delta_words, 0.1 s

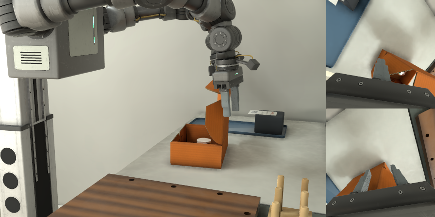R 201 219 1049, 12 99 1, -53 7 -85, 56. L 229 225 1355, 13 97 -21, -1 -21 -98, 0. Base. Camera 410, 0 20 98, 100 0 0

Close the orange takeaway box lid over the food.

R left 13 down 1 away 16 tipaway 3 cw 7 tipleft 3 open 33 L right 1 down 3 near 2 tipnear 5 ccw 5 tipleft 3 open 1 B500500500
